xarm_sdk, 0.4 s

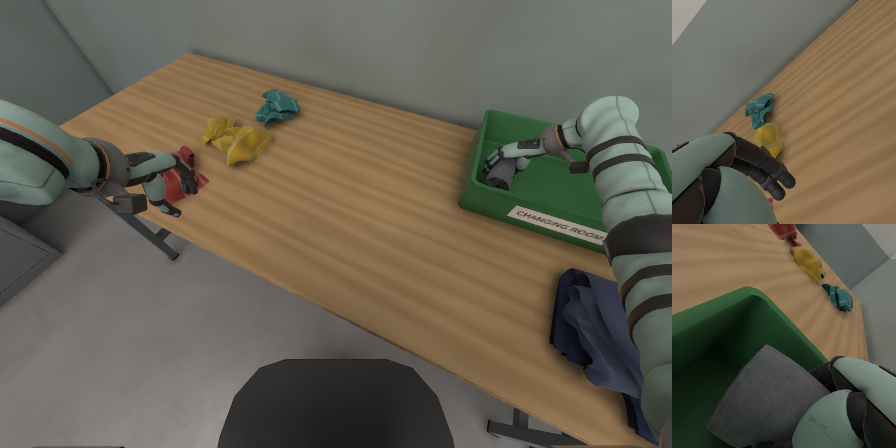R 606 -414 63, 0 0 -100, 47 89 0, 20, tips 13 23 105, 17 56 106, 4 55 105. L 407 249 212, 0 0 -100, -99 17 0, 34, tips 13 -16 104, 18 -63 105, 3 -62 105. Base. Head 0 48. Camera 147 0 535, 55 0 -84, 0 -100 0
right.set_servo_cartesian([606.2, -414.0, 62.7, 179.9, 0.0, 152.3])
right.set_gripper_position(213)
right.move_thumb(12.8, 23.0, 104.5)
right.move_index(17.5, 56.4, 105.6)
right.move_middle(3.6, 55.2, 105.4)
left.set_servo_cartesian([406.9, 248.5, 212.5, -179.9, 0.1, -99.6])
left.set_gripper_position(359)
left.move_thumb(12.6, -16.0, 104.2)
left.move_index(17.6, -62.9, 105.4)
left.move_middle(3.4, -62.4, 105.4)
base.move(0.0, 0.0, 0.0)
head.move(0.0, 48.1)

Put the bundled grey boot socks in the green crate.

right.set_servo_cartesian([600.7, -425.7, 46.9, 180.3, 0.1, 151.8])
right.set_gripper_position(199)
right.move_thumb(13.0, 23.8, 104.5)
right.move_index(17.4, 55.2, 104.8)
right.move_middle(3.6, 55.4, 105.3)
left.set_servo_cartesian([406.9, 248.6, 212.4, -179.9, 0.1, -99.6])
left.move_thumb(12.5, -16.1, 104.2)
left.move_index(17.6, -63.1, 105.1)
left.move_middle(3.5, -63.3, 105.6)
base.move(-0.1, -0.1, 0.0)
head.move(-0.1, 48.1)
